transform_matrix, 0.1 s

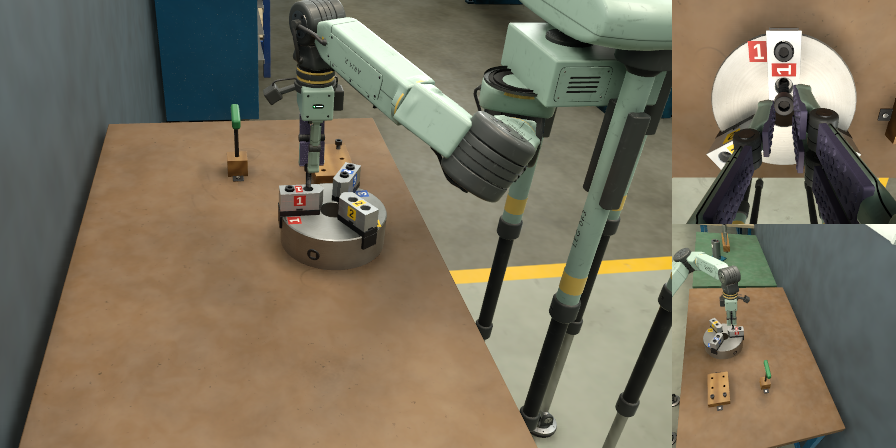R 591 0 995, 0 0 -100, 0 -100 0, 14. Base. Camera 745 1013 1544, -16 -82 -55, -99 16 5
matrix: 1.000 -0.002 0.001 0.591 -0.002 -1.000 0.002 0.000 0.001 -0.002 -1.000 0.995; gripper: 0.014
base: 0.000 0.000 0.000

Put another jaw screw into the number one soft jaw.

matrix: 1.000 -0.002 0.001 0.591 -0.002 -1.000 0.001 0.000 0.001 -0.001 -1.000 0.990; gripper: 0.010
